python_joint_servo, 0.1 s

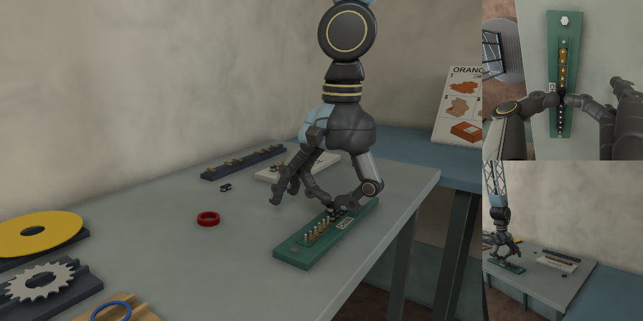R joints 4 34 6 138 -24 8 22, 480 12 908, 1 1 -100, 100 5 1, 6, tips 0 -18 159, 30 95 176, 0 12 160, -30 95 176. Torso joints 606. Camera 221 524 1159, 65 -70 -30, -74 -68 0
arm.servo_j([0.076, 0.596, 0.111, 2.416, -0.426, 0.138, 0.389])
arm.gripper.move(0.006)
arm.move_thumb(0.000, -0.018, 0.159)
arm.move_index(0.030, 0.095, 0.176)
arm.move_middle(0.000, 0.012, 0.160)
arm.move_ring(-0.030, 0.095, 0.176)
torso.move(0.606)

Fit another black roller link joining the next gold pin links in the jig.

arm.servo_j([0.069, 0.597, 0.110, 2.415, -0.422, 0.138, 0.394])
arm.gripper.move(0.000)
arm.move_thumb(0.000, -0.012, 0.156)
arm.move_index(0.030, 0.094, 0.176)
arm.move_middle(0.000, 0.004, 0.156)
arm.move_ring(-0.030, 0.095, 0.177)
